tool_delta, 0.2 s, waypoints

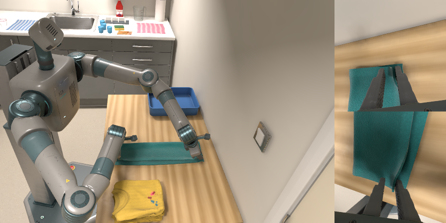R -193 985 875, -13 94 33, 11 34 -93, 23. L 262 985 921, 41 86 31, 18 25 -95, 23. Base. Camera 1798, 5 61 79, 100 -8 0

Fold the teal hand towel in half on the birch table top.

R500503497500500500510 L501504497500500500510
